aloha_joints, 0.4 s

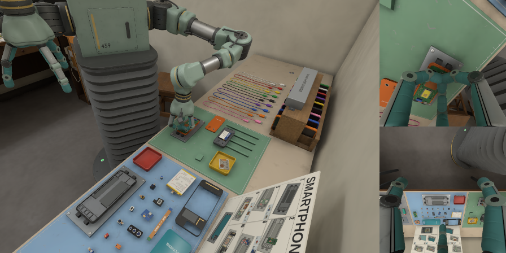R joints 107 48 -74 117 -121 140 110, 389 -230 314, 0 0 -100, 0 100 0, 142, tips 0 -82 147, 71 41 147, -71 41 147. L joints 81 39 -100 118 -132 95 -37, 412 153 23, 0 -1 -100, 0 -100 1, 0, tips 0 4 131, 6 -4 131, -5 -5 131. Torso joints 344. Base. Camera 981 -130 584, -66 38 -65, 45 89 6
[1.422, 0.672, -1.742, 2.065, -2.308, 1.663, -0.648, 0.00, 0.000, 0.004, 0.131, 0.006, -0.004, 0.131, -0.005, -0.005, 0.131, 1.859, 0.845, -1.294, 2.045, -2.103, 2.451, 1.922, 1.00, 0.000, -0.082, 0.147, 0.071, 0.041, 0.147, -0.071, 0.041, 0.147, 0.344, 0.000, 0.000, 0.000]

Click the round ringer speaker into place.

[1.471, 0.675, -1.729, 2.099, -2.278, 1.706, -0.646, 0.02, 0.000, 0.014, 0.132, 0.012, -0.006, 0.132, -0.012, -0.007, 0.132, 1.862, 0.846, -1.290, 2.051, -2.101, 2.454, 1.926, 1.00, 0.000, -0.082, 0.147, 0.071, 0.041, 0.147, -0.071, 0.041, 0.147, 0.344, 0.000, 0.000, 0.000]
